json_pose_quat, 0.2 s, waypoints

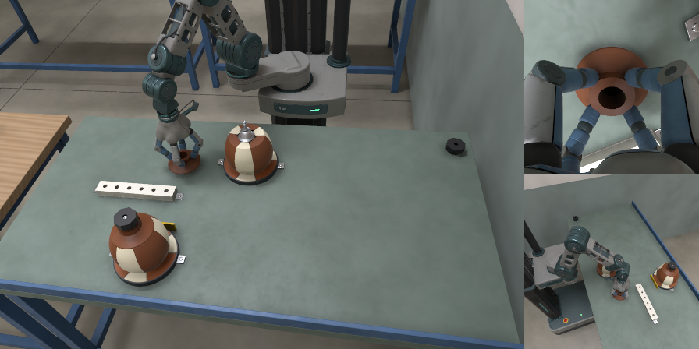R 410 -310 890, 0 0 -100, 98 22 0, 50, tips 0 -34 157, 35 0 157, 0 35 157, -34 0 157. Base. Camera 1253 164 1785, -65 -17 -74, -16 98 -9
{"arm": {"position": [0.410, -0.310, 0.890], "rotation": [0.001, -0.625, -0.781, 0.001], "gripper": 0.050, "thumb": [0.000, -0.034, 0.157], "index": [0.035, 0.000, 0.157], "middle": [0.000, 0.035, 0.157], "ring": [-0.034, 0.000, 0.157]}, "base": [0.000, 0.000, 0.000]}

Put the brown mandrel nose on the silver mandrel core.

{"arm": {"position": [0.410, -0.307, 0.919], "rotation": [0.000, -0.623, -0.782, 0.001], "gripper": 0.035, "thumb": [0.000, -0.018, 0.151], "index": [0.012, 0.000, 0.148], "middle": [0.000, 0.011, 0.147], "ring": [-0.012, 0.000, 0.148]}}
